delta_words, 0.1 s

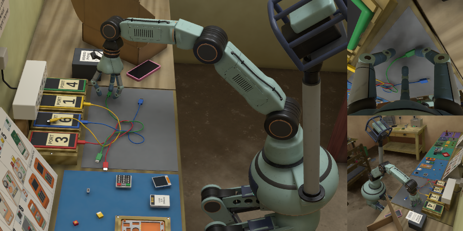R -131 1203 1683, -4 99 -14, 94 8 33, 49, tips 0 -32 147, 28 16 147, -28 16 146. Base. Camera 1227, 6 61 79, 100 -9 0

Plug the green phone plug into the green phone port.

R right 1 down 2 away 2 open 1t500499499i500500500m500500500 B500500500
